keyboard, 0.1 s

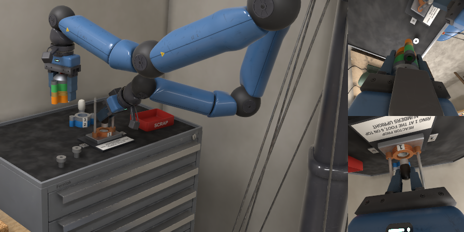R -186 617 1644, -56 64 52, -68 -1 -73, 24. L -297 513 1524, 0 100 1, 88 0 -47, 55. Base. Camera 705, 2 35 94, 100 -6 0

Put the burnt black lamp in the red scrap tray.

R> r1 x24 L> x10
